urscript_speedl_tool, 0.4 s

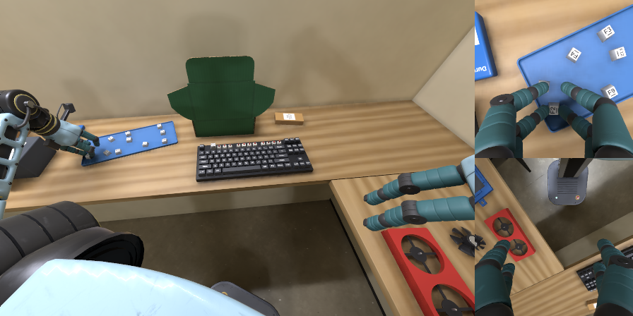R 235 219 70, 0 100 0, -91 0 42, 112, tips 19 -66 131, 19 66 131, -19 66 131, -19 -66 131. L -494 446 414, 3 95 30, 100 0 -9, 15, tips 19 16 130, 19 -14 129, -19 -13 130, -19 14 130. Base. Camera 1475, 0 77 64, 100 0 0

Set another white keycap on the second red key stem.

speedl(in_tool([0.000, 0.000, 0.000, 0.00, 0.00, 0.00]), a=5) # right
rq_move(0) # right
set_thumb([0.000, 0.000, 0.000]) # right
set_index([0.000, 0.000, 0.000]) # right
set_middle([0.000, 0.000, 0.000]) # right
set_ring([0.000, 0.000, 0.000]) # right
speedl(in_tool([-0.002, 0.008, 0.005, 0.00, 0.00, 0.00]), a=5) # left
rq_move(233) # left
set_thumb([0.000, -0.008, -0.001]) # left
set_index([0.000, 0.008, -0.002]) # left
set_middle([0.000, 0.011, -0.001]) # left
set_ring([0.000, -0.011, -0.002]) # left
set_base([0.000, 0.000, 0.000])
